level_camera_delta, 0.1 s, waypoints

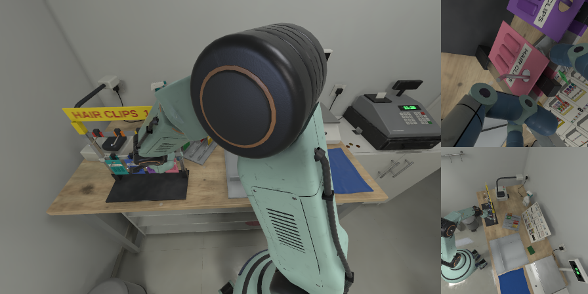R -218 514 419, -13 85 51, 6 -50 86, 65, tips 0 28 103, 39 22 147, -41 25 147. Base. Camera 678, 0 71 71, 100 0 0

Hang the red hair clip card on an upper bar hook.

R500500500500500499501t500500500i501500500m499500500 B500500500
